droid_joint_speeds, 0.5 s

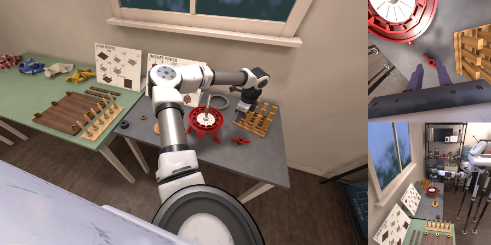R joints -38 102 100 96 79 79 52, 768 -85 176, 1 -1 -100, 95 -30 1, 30. Torso joints 686. Base. Camera 239 26 693, 60 21 -77, 33 -94 0

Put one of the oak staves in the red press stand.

[-0.02, 0.01, -0.01, 0.03, 0.00, 0.00, -0.02, 0.73, 0.000, 0.222, -0.042, 0.000]
